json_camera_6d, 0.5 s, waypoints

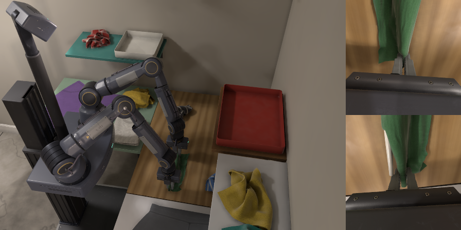R -13 358 1612, 5 72 69, 97 12 -20, 13. L 30 213 1760, 5 72 69, -97 -12 19, 4. Base. Camera 2154, -2 -71 -70
{"right": {"position": [-0.013, 0.358, 1.612], "rotation": [0.223, -0.682, 0.696, 0.973, 0.116, -0.198], "gripper": 0.013}, "left": {"position": [0.030, 0.213, 1.760], "rotation": [-0.220, 0.685, -0.695, -0.974, -0.117, 0.193], "gripper": 0.004}, "base": [0.000, 0.000, 0.000]}

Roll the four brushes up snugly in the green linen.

{"right": {"position": [-0.013, 0.349, 1.604], "rotation": [0.224, -0.682, 0.696, 0.973, 0.117, -0.198], "gripper": 0.006}, "left": {"position": [0.031, 0.204, 1.750], "rotation": [-0.220, 0.685, -0.695, -0.974, -0.117, 0.194], "gripper": 0.006}, "base": [0.000, 0.000, 0.000]}
